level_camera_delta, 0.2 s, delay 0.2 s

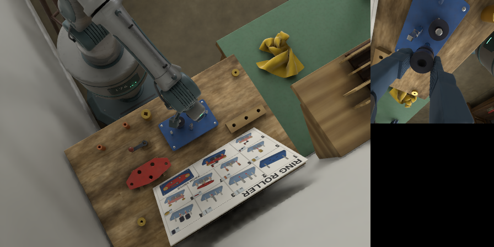R 12 925 219, 9 99 9, -71 1 70, 36. Camera 1033, 0 98 18, 100 0 0

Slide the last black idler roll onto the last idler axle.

R499510501500500500487
